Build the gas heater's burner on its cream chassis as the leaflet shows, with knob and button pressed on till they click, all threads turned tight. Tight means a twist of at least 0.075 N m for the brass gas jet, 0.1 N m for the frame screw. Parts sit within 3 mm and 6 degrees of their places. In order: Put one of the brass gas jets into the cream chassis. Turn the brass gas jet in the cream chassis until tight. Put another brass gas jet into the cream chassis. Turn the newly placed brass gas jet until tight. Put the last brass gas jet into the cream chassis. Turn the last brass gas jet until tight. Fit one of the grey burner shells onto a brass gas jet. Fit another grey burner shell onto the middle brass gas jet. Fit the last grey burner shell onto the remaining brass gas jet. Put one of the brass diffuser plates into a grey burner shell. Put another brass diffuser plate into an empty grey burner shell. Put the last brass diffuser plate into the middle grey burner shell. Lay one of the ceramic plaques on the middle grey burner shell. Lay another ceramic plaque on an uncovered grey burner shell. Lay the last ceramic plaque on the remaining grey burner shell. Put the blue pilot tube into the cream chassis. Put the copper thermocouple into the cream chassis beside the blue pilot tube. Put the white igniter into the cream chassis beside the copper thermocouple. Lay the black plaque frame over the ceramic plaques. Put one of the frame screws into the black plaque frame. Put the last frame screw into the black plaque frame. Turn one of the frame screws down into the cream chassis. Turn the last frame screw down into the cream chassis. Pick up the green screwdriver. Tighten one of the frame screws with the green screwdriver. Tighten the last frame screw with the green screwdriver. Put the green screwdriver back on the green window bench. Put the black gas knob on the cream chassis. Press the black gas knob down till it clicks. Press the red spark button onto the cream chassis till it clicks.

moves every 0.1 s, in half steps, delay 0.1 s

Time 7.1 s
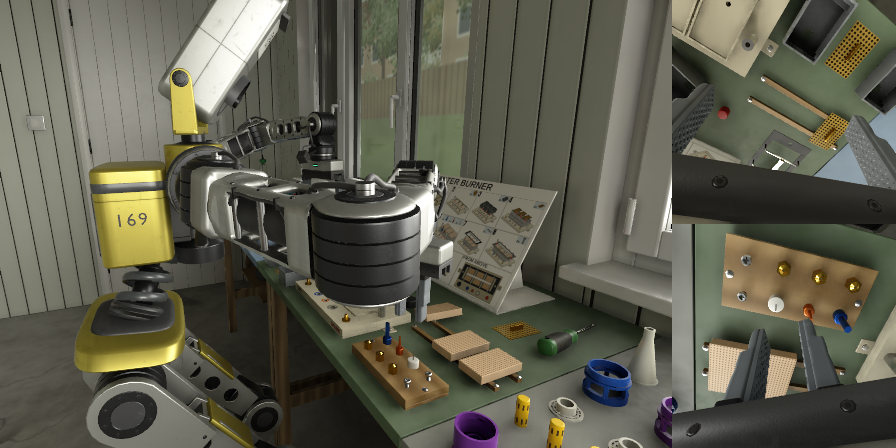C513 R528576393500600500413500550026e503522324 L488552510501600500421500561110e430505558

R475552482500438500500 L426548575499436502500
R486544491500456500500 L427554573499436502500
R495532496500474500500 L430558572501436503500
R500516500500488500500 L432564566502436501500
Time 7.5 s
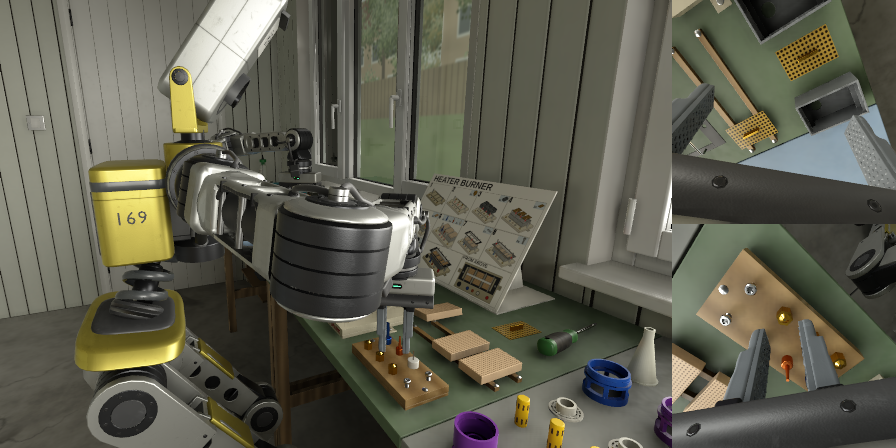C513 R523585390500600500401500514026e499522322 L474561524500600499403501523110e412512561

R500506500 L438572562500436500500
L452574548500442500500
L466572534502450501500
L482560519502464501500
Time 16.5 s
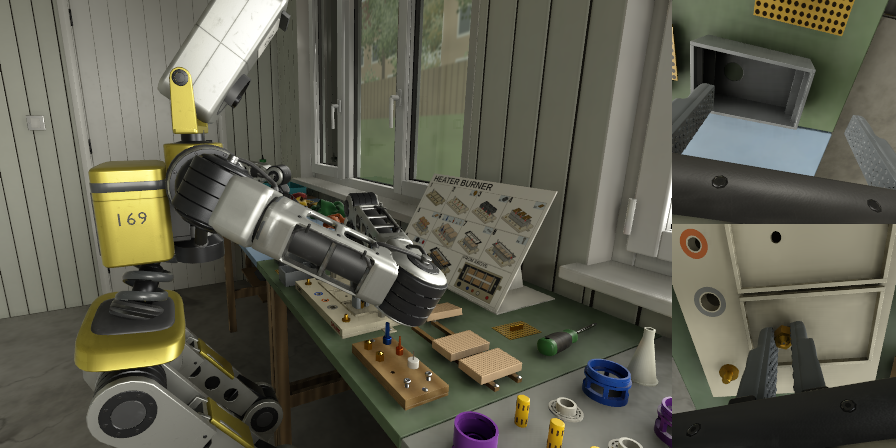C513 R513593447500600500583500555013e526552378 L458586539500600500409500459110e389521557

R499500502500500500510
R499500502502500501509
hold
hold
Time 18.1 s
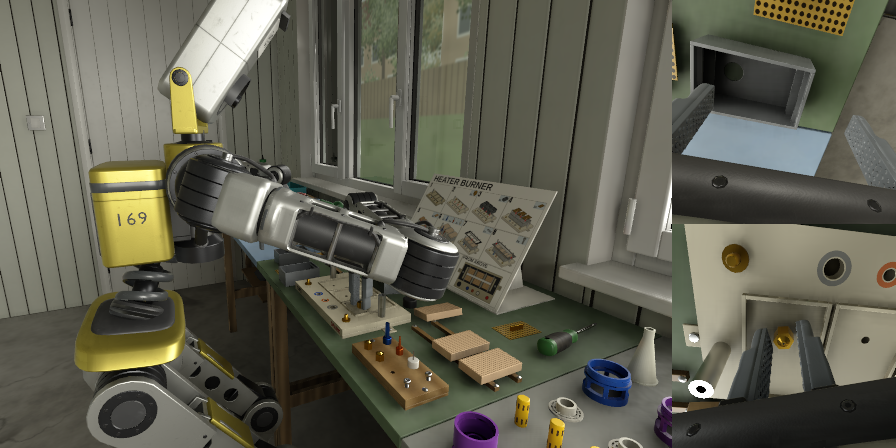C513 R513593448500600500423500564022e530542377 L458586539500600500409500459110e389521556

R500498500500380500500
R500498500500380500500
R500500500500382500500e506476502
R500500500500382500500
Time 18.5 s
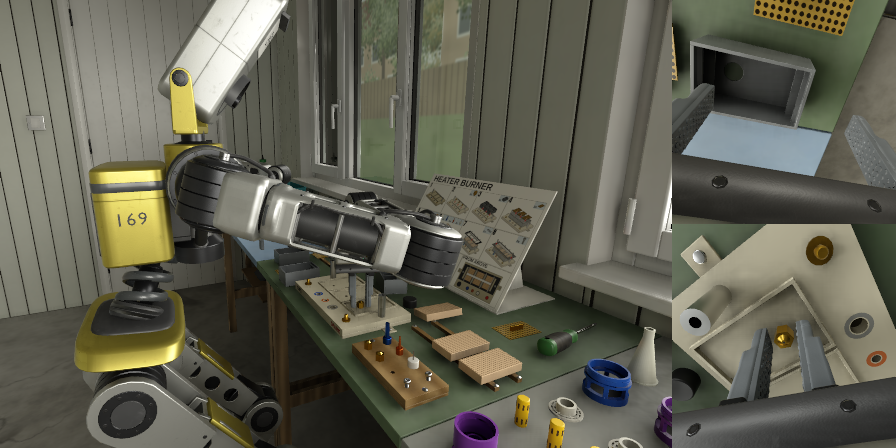C513 R513592448500600500402500482022e531539377 L458586539500600500409500459110e389521556

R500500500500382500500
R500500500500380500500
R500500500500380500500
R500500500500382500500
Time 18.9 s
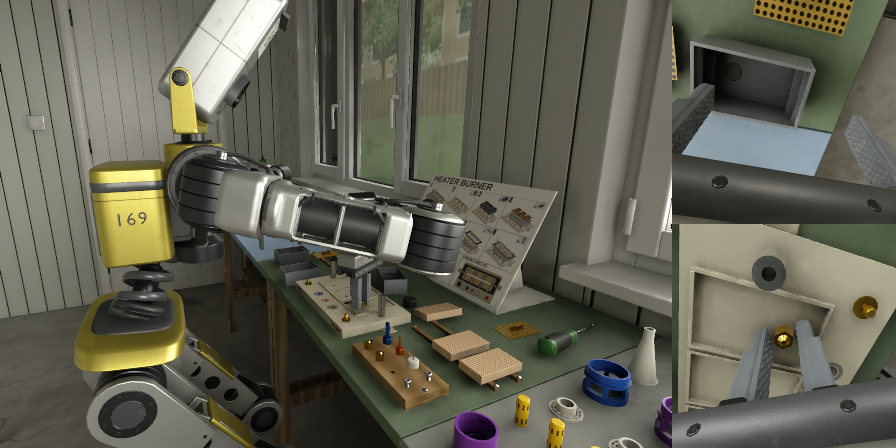C513 R513592448500600500451500413022e532535377 L458586539500600500409500459110e389521556

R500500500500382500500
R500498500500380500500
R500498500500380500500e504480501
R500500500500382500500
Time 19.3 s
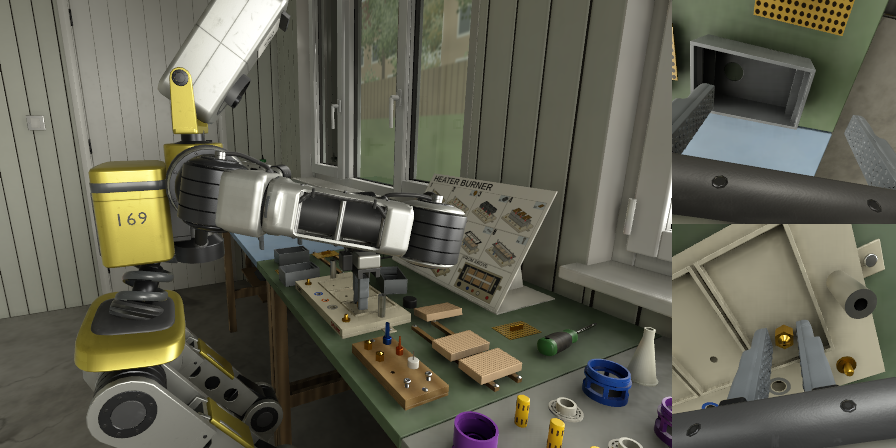C513 R513592448500600500535500406022e532533378 L458586539500600500409500459110e389521556

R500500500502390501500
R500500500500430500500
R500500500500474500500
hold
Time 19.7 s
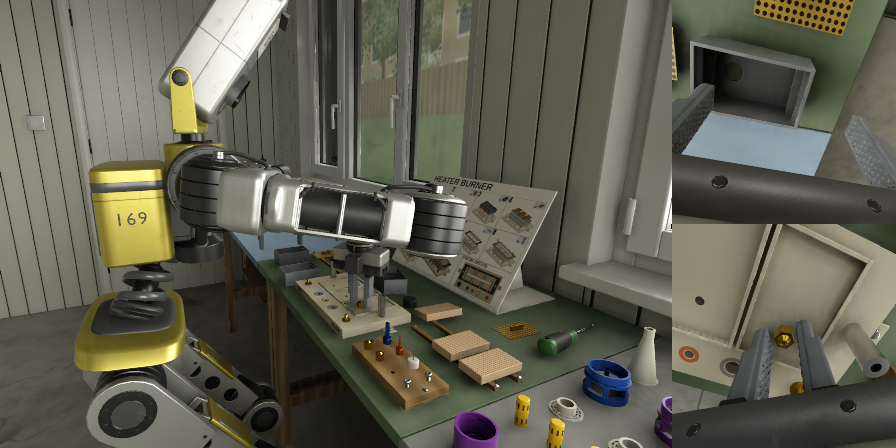C513 R513592447500600500588500453022e532530378 L458586539500600500409500459110e389521557

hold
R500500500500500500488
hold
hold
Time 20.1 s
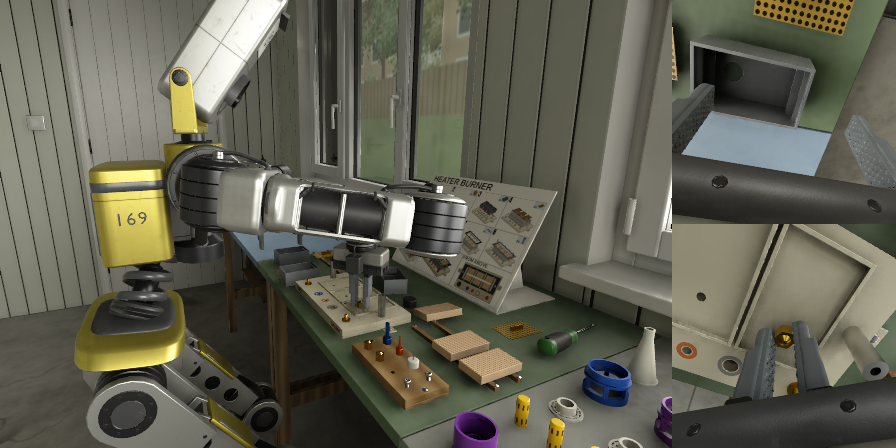C513 R513592447500600500589500455013e532530378 L458586539500600500409500459110e389521557

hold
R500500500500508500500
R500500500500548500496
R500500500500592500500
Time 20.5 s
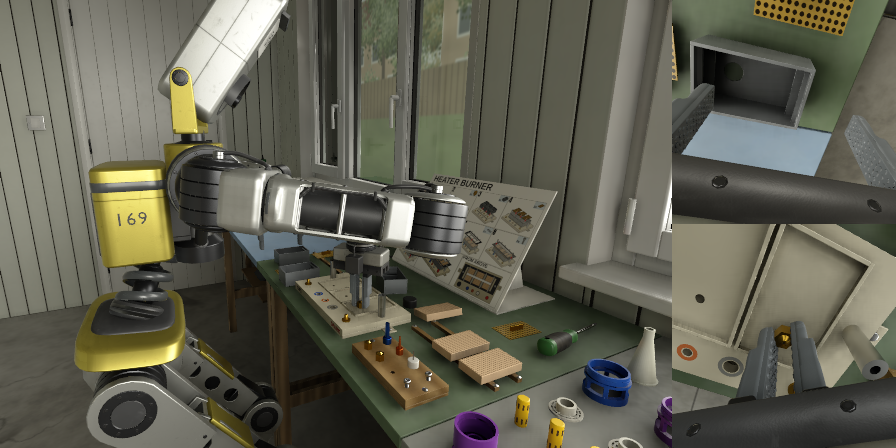C513 R513592447500600500587500450013e532530378 L458586539500600500409500459110e389521557

R500500500500614500500
R500500500500618500500e498508499
R500500500500620500500
R500500500500620500500
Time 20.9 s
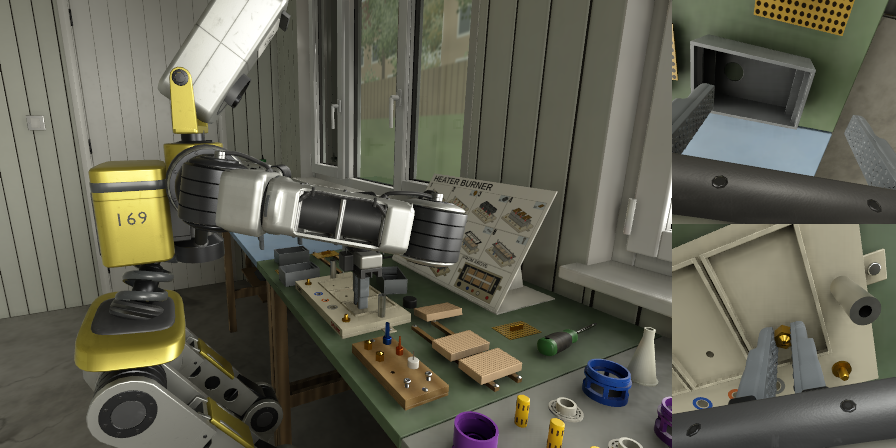C513 R513592447500600500522500402013e532532378 L458586539500600500409500459110e389521556

R500500500500618500500
R500500500500618500500
R500500500500618500500
R500500500500618500500e497510501
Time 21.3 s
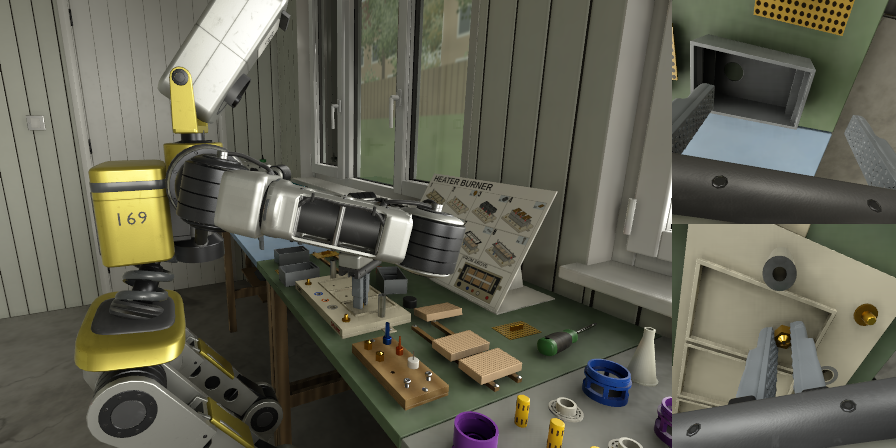C513 R513592447500600500440500420013e531536377 L458586539500600500409500459110e389521557

R500500500500620500500
R500500500500620500500
R500500500500618500500
R500500500500618500500
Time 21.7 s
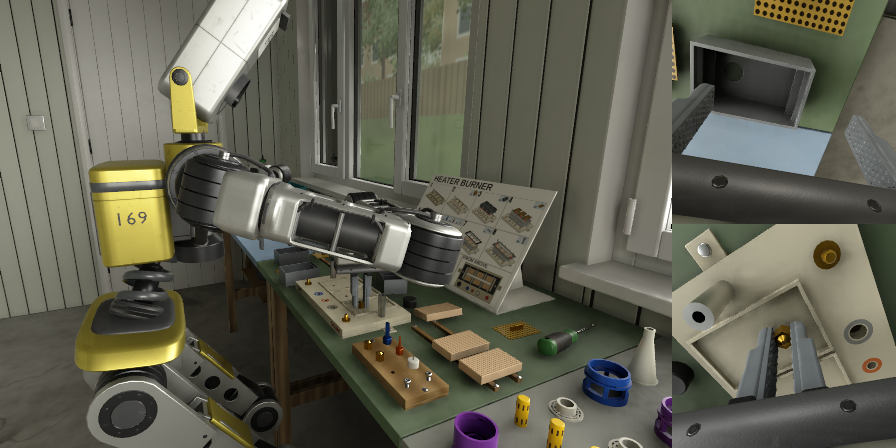C513 R513592447500600500400500495013e531539377 L458586539500600500409500459110e389521557

R500500500500620500500e496516499
R500500500500620500500
R500500500500618500500
R500500500500618500500
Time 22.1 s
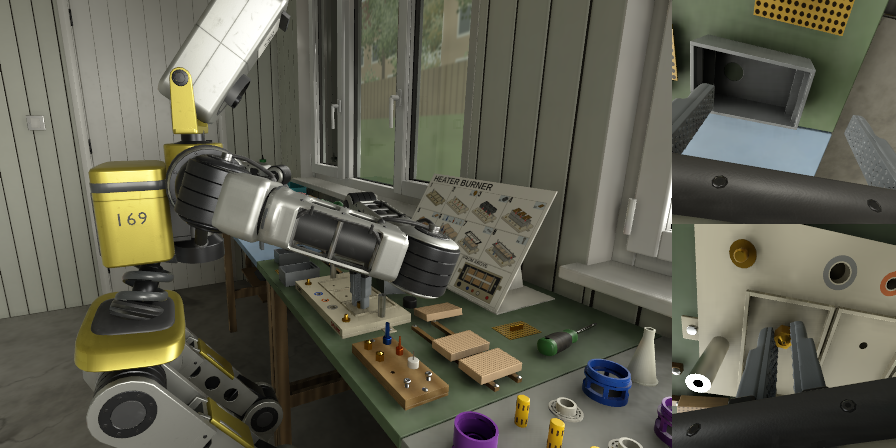C513 R513592447500600500432500573013e530542377 L458586539500600500409500459110e389521557

R500500500500618500500e494518500
R500500500502618501500
R500500500502620501500
R500500500500620500500e493518502
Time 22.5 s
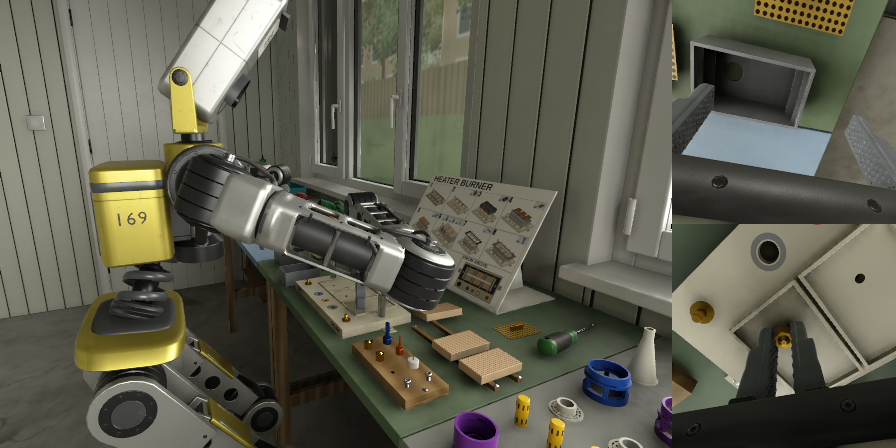C513 R513593447500600500512500599013e528547377 L458586539500600500409500459110e389521556

R500500500500618500500
R500500500500610500500
R500500500500570500500
R500500500500528500500
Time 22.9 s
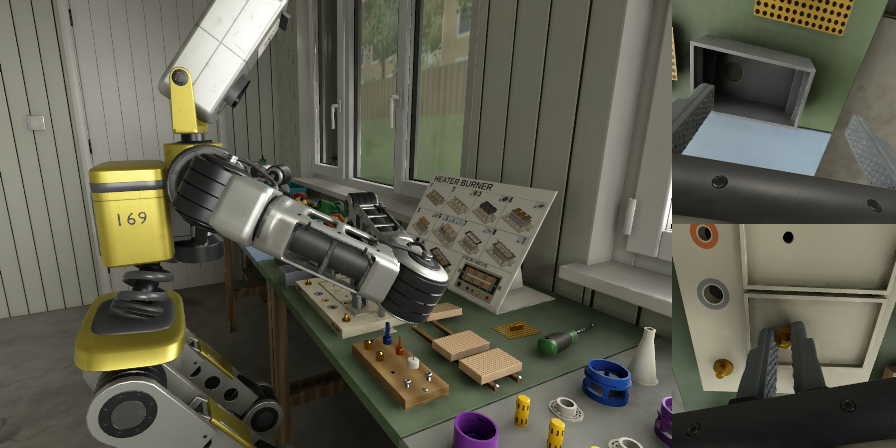C513 R513593447500600500580500559013e526551378 L458586539500600500409500459110e389521556

hold
hold
R500500500500498500510
R500500500500498500509
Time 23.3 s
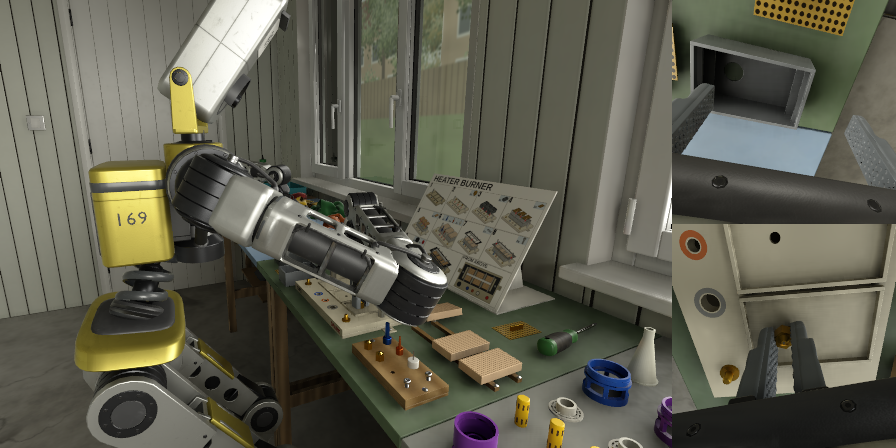C513 R513593447500600500584500555018e526552378 L458586539500600500409500459110e389521557

R500500500500492500500
R500500500500452500500
R500500500500408500500
R500500500500386500500e512472496
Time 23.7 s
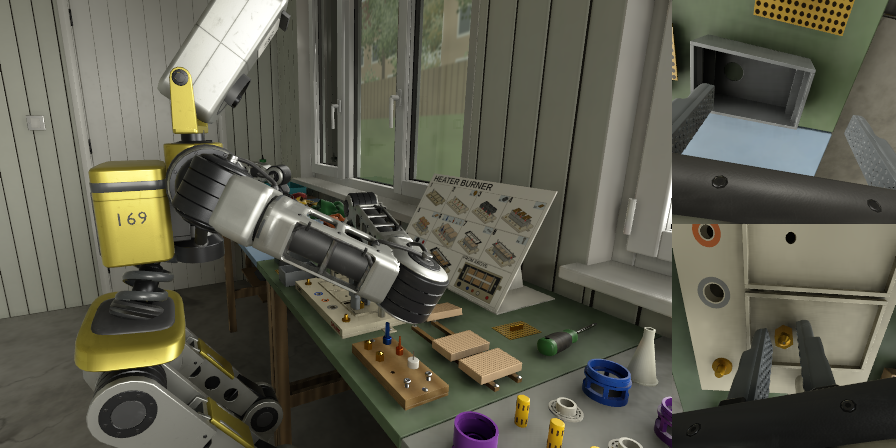C513 R513593448500600500568500573022e526551378 L458586539500600500409500459110e389521557

R500500500500382500500
R500500500500382500500
R500500500500380500500
R500500500500380500500
